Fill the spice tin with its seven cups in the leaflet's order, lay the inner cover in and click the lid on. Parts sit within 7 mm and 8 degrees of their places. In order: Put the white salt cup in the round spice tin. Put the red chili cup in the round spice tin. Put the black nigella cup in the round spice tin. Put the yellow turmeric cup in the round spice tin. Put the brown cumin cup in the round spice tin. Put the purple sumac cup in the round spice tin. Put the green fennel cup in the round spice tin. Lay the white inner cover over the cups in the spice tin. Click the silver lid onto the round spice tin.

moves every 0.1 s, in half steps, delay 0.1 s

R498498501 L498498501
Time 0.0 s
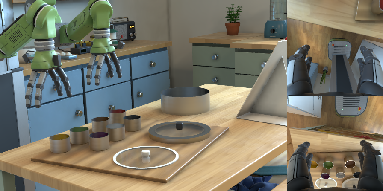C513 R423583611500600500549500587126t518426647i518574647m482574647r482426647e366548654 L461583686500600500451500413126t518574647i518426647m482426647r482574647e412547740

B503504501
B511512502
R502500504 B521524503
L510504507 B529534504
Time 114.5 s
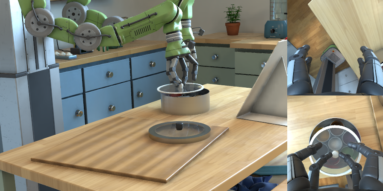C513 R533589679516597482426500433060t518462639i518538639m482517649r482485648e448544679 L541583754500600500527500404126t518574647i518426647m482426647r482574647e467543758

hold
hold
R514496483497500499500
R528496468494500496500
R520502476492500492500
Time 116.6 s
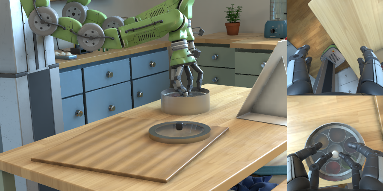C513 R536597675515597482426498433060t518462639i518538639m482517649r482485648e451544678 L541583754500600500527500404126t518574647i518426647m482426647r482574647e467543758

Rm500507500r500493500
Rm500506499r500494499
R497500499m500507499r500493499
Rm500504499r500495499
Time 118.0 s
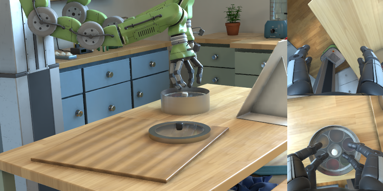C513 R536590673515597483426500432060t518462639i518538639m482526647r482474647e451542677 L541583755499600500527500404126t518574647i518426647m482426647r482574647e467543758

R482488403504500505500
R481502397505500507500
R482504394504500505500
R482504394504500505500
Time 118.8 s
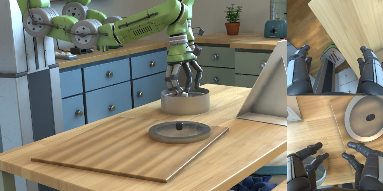C513 R530587631509599490427500432060t518462639i518538639m482526647r482474647e451539657 L541583754500600500527500404126t518574647i518426647m482426647r482574647e467543758

R482504399503500503500
R483504405503500503500
R484502413503500503500
R487502425503500501500
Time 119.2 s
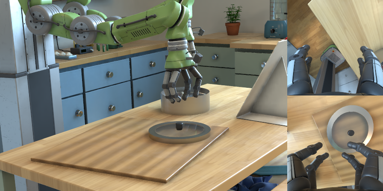C513 R527588612506600493427500432060t518462639i518538639m482526647r482474647e453534646 L541583754500600500527500404126t518574647i518426647m482426647r482574647e467543758

R488504438503500501500
R489504450501500502500
R492504462
R494508476500500500500
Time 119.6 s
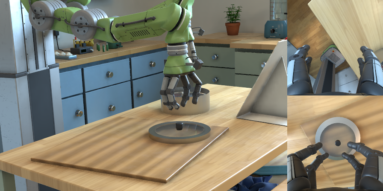C513 R524590595504600496427500432060t518462639i518538639m482526647r482474647e455529637 L540583754500600500527500404126t518574647i518426647m482426647r482574647e467543758

R495508489
R497506497
R498502501
hold
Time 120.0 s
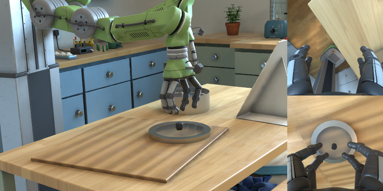C513 R523592591503600496427500432060t518462639i518538639m482526647r482474647e456529635 L540583754500600500527500404126t518574647i518426647m482426647r482574647e467543758

R496500502
hold
hold
R502512499
R506530498
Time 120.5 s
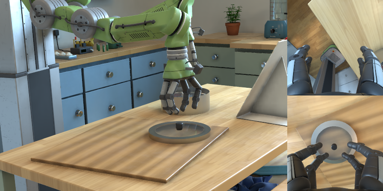C513 R523592591504600496427500432060t518462639i518538639m482526647r482474647e456529635 L540583754500600500527500404126t518574647i518426647m482426647r482574647e467543758

R506538498
R502540499
R498532501
R496522502
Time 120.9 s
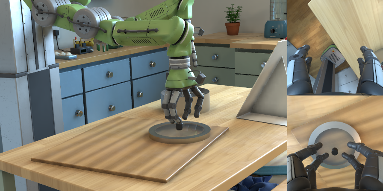C513 R525599591503600496427500432060t518462639i518538639m482526647r482474647e458529634 L540583754500600500527500404126t518574647i518426647m482426647r482574647e467543758

R496510502
R496504502
hold
hold
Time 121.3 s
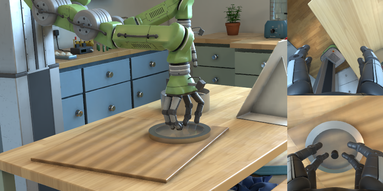C513 R525603591503600496427500432060t518462639i518538639m482526647r482474647e458530634 L540583754500600500527500404126t518574647i518426647m482426647r482574647e467543758

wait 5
R497498503m500492501r500508501
Rr500509500
R496498502m500491501r500510500
Rm500489499r500511499
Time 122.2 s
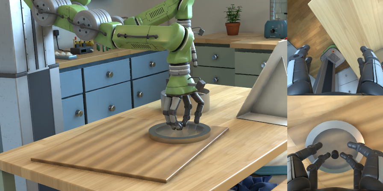C513 R525604591504600496427500432060t518462639i518538639m482520648r482480648e458530634 L540583754500600500527500404126t518574647i518426647m482426647r482574647e467543758

Rm500489498r500511498
Rm500488497r500512497
Rm500487497r500512497
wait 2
R498480501m500488496r500513496
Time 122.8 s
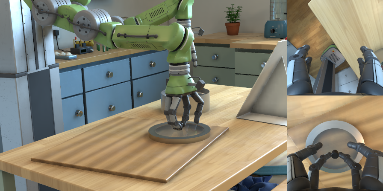C513 R525603591504600496427500432060t518462639i518538639m482516649r482483649e458530634 L540583754500600500527500404126t518574647i518426647m482426647r482574647e467543758

R498460501
R498436501
R496424502
R496430502
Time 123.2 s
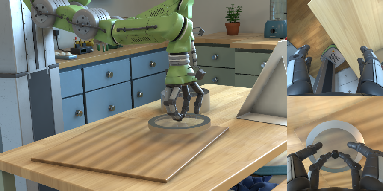C513 R525594591504600496427500432060t518462639i518538639m482516649r482483649e457529635 L541583754499600500527500404126t518574647i518426647m482426647r482574647e467543758

R496450502
R498474501
hold
hold
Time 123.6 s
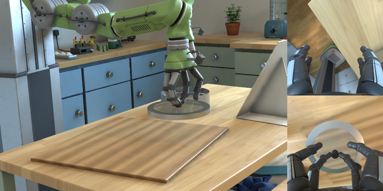C513 R525585591504600496427500432060t518462639i518538639m482516649r482483649e457526635 L540583754500600500527500404126t518574647i518426647m482426647r482574647e467543758

hold
R497496519
R500494539
R503494566
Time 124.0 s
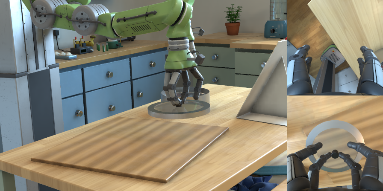C513 R525585592504600496427500432060t518462639i518538639m482516649r482483649e457526635 L541583754500600500527500404126t518574647i518426647m482426647r482574647e467543758

R504494585
R507494597
R507494602
R507494602
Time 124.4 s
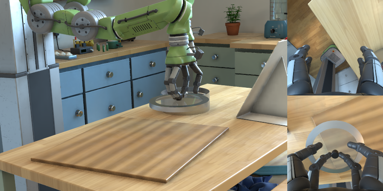C513 R527584612504600496427500432060t518462639i518538639m482516649r482483649e454531645 L540583754500600500527500404126t518574647i518426647m482426647r482574647e467543758

R507494602
R506494600
R504494601
R504494601
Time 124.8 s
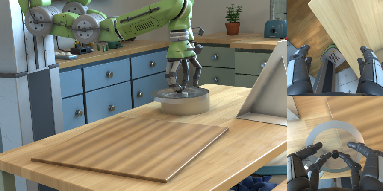C513 R528584631504600496427500432060t518462639i518538639m482516649r482483649e453535655 L540583754500600500527500404126t518574647i518426647m482426647r482574647e467543758

R507492602
R507494602
R506494600
R505494592
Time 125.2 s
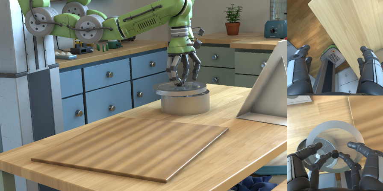C513 R530583653504600496427500432060t518462639i518538639m482516649r482483649e453536665 L540583754500600500527500404126t518574647i518426647m482426647r482574647e467543758

R505494583
R503496573
R502500560
R500508546
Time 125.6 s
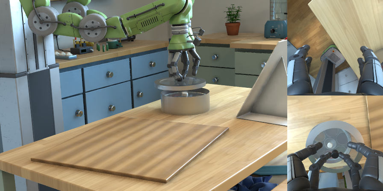C513 R532582674503600496427500432060t518462639i518538639m482516649r482483649e454536673 L541583754500600500527500404126t518574647i518426647m482426647r482574647e467543758

R500514530
R497514514
R497512503
R496508500
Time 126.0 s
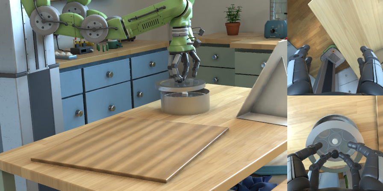C513 R533585679503600496427500432060t518462639i518538639m482516649r482483649e455537676 L541583754500600500527500404126t518574647i518426647m482426647r482574647e467543758

R497502499
hold
hold
hold
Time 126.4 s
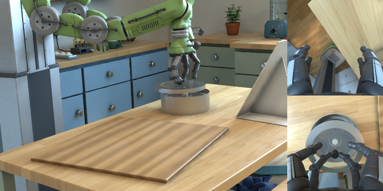C513 R533587679503600496427500432060t518462639i518538639m482516649r482483649e454538676 L541583754500600500527500404126t518574647i518426647m482426647r482574647e467543758

hold
hold
R497498497
hold
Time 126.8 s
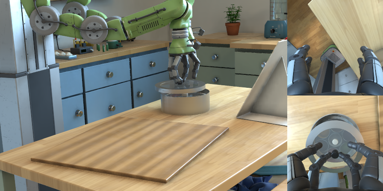C513 R533587679503600496427500432060t518462639i518538639m482516649r482483649e454538676 L541583754500600500527500404126t518574647i518426647m482426647r482574647e467543758

hold
hold
R506496489497500499500
R515496478497500497500
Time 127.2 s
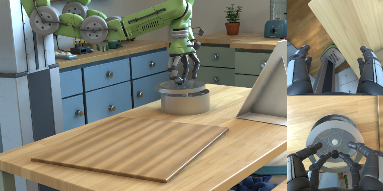C513 R533587679503600496427500432060t518462639i518538639m482516649r482483649e454538676 L541583754500600500527500404126t518574647i518426647m482426647r482574647e467543758

R511500484494500496500
R503506492493500494500
R500508496496500495500
R502506495
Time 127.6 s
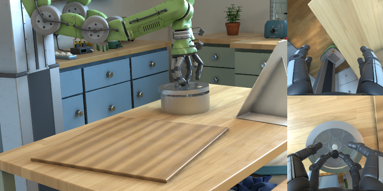C513 R535588676506599492427499432060t518462639i518538639m482516649r482483649e455538676 L541583754500600500527500404126t518574647i518426647m482426647r482574647e467543758

R502504495
R501504493503500501500
R499506494507500506500
R498508496510500509500
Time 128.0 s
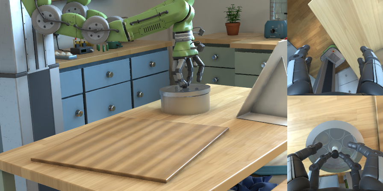C513 R536589675506600493427499432060t518462639i518538639m482516649r482483649e456538675 L541583754500600500527500404126t518574647i518426647m482426647r482574647e467543758

R499506498507500506500
R497504499503500503500
R497500499503500501500
hold
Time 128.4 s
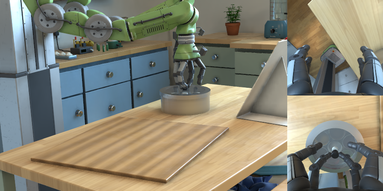C513 R537591675501600497427499432060t518462639i518538639m482516649r482483649e458536674 L541583754500600500527500404126t518574647i518426647m482426647r482574647e467543758

hold
hold
R497504499
R496510500
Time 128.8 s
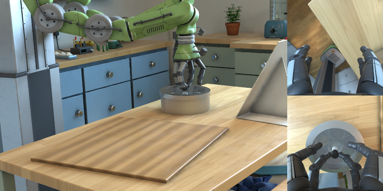C513 R537591675501600498427499432060t518462639i518538639m482516649r482483649e459536674 L541583754500600500527500404126t518574647i518426647m482426647r482574647e467543758

R496512500
R496518500
R496522500
R497524497
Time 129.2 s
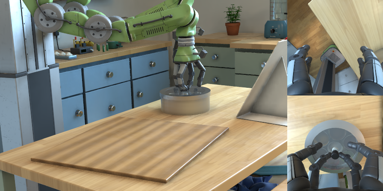C513 R537593675502600498427500432060t518462639i518538639m482516649r482484648e459537674 L540583755500600500527500404126t518574647i518426647m482426647r482574647e467543758

R497526497
R497528497m500490498
R495528498
R494526496
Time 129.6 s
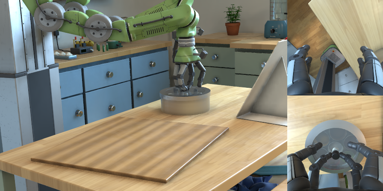C513 R537594675501600498427500432060t518462639i518538639m482517648r482485648e460536674 L540583755500600500527500404126t518574647i518426647m482426647r482574647e467543758

R494514496
R494500496
R495488498
R495480498
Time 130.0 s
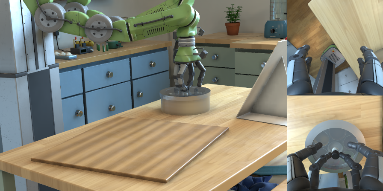C513 R537593675501600498427499432060t518462639i518538639m482517649r482484648e459537674 L541584754499600500527500404126t518574647i518426647m482426647r482574647e467543758

R497480497
R495484498
R496490500
R497494499m500492498r500513495
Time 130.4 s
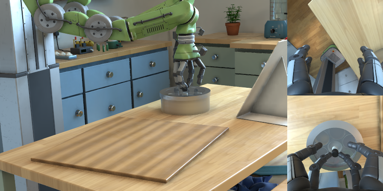C513 R536591675501600498427499432060t518462639i518538639m482516649r482483649e459536674 L541583754500600500527500404126t518574647i518426647m482426647r482574647e467543758

hold
hold
Rm500510500r500489500
Rm500509499r500490500
Rr500490500
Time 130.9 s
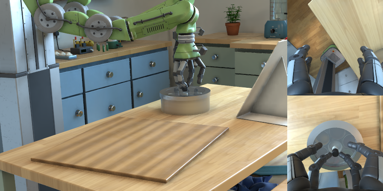C513 R537590675501600498427499432060t518462639i518538639m482520650r482481649e459536674 L541583755500600500527500404126t518574647i518426647m482426647r482574647e467543758

Rm500509499r500490499
Rm500509499r500491499
Rm500507498
Rr500497499
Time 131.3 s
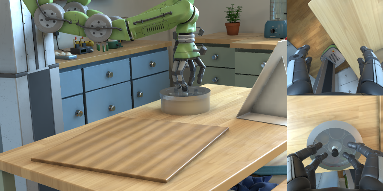C513 R537590674501600498427499432060t518462639i518538639m482530648r482469648e459536674 L541583754500600500527500404126t518574647i518426647m482426647r482574647e467543758

hold
Rr500500499
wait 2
R497480499
R495460498
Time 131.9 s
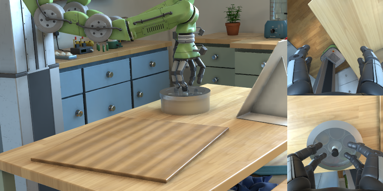C513 R536590675501600498427499432060t518462639i518538639m482533647r482467647e459536674 L541583754500600500527500404126t518574647i518426647m482426647r482574647e467543758

R482438495
R464428487
R437440475
R413464466
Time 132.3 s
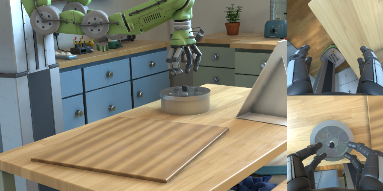C513 R532577673502600498427500432060t518462639i518538639m482533647r482467647e456533673 L541583755499600500527500404126t518574647i518426647m482426647r482574647e467543758

R400480461501500502500
R400486461
R414492468
R432494473
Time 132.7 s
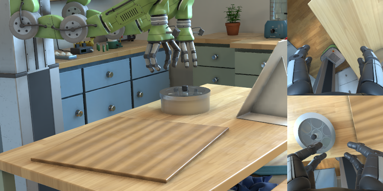C513 R511572665503600498427501432060t518462639i518538639m482533647r482467647e439535670 L540583754499600500527500404126t518574647i518426647m482426647r482574647e467543758

R448496481
R464498487
R480500494
hold
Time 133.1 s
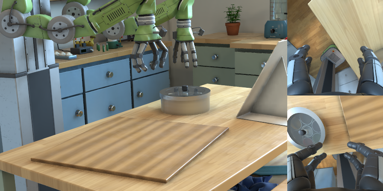C513 R502572661502600498427500432060t518462639i518538639m482533647r482467647e429536669 L540583754499600500527500404126t518574647i518426647m482426647r482574647e467543758

hold
R497498499
hold
hold
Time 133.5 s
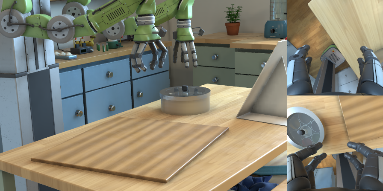C513 R502572661502600498427500432060t518462639i518538639m482533647r482467647e428535669 L541583754500600500527500404126t518574647i518426647m482426647r482574647e467543758

hold
hold
hold
hold
